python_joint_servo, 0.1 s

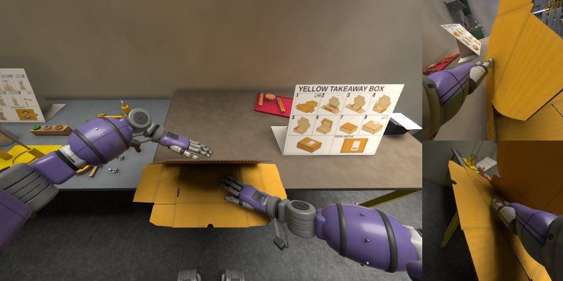R joints 44 63 -77 118 -17 -16 60, 332 -115 740, 19 21 -96, 62 73 29, 30, tips 56 104 75, 27 143 97, 4 154 101, -18 144 98. L joints 73 41 -61 84 106 -70 -52, 447 96 845, -29 -16 -94, -13 98 -13, 29, tips 55 -104 74, 27 -143 97, 4 -153 102, -17 -145 97. Torso joints 440. Base. Head -1 50. Camera 158 -1 1319, 65 -1 -76, -1 -100 0
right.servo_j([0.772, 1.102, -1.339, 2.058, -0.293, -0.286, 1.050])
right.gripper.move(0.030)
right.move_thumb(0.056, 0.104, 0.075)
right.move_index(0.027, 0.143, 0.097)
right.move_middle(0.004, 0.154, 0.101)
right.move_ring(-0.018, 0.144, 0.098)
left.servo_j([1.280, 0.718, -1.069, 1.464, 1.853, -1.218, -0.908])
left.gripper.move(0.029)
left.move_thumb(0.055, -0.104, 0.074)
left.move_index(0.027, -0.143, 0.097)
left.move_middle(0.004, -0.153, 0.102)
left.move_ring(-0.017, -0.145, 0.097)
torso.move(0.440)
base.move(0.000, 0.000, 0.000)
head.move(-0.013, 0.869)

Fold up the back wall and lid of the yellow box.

right.servo_j([0.880, 1.088, -1.458, 2.044, -0.169, -0.350, 0.988])
right.gripper.move(0.015)
right.move_index(0.026, 0.134, 0.106)
right.move_middle(0.005, 0.137, 0.117)
right.move_ring(-0.018, 0.139, 0.103)
left.servo_j([1.307, 0.684, -1.122, 1.463, 1.828, -1.276, -0.759])
left.gripper.move(0.030)
left.move_thumb(0.059, -0.102, 0.074)
left.move_ring(-0.018, -0.145, 0.097)
